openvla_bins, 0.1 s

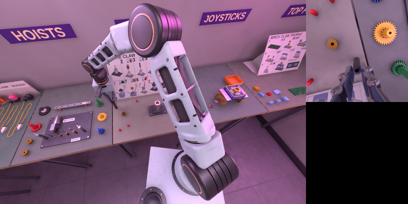R -257 -7 710, 0 56 83, -98 17 -12, 17. Camera 1520, 0 -56 -83

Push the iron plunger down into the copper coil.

133 125 122 128 128 128 16
